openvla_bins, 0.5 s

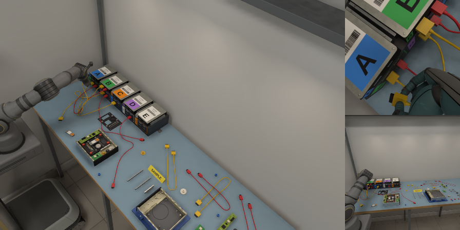R -551 -226 1704, -45 -31 84, 31 83 47, 0, tips 14 30 91, 16 46 93, 6 37 53. Base. Camera 1203, 10 -69 -72

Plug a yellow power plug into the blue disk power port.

135 122 135 152 113 201 2 128 128 128 128 128 128 128 128 128 128 128 128
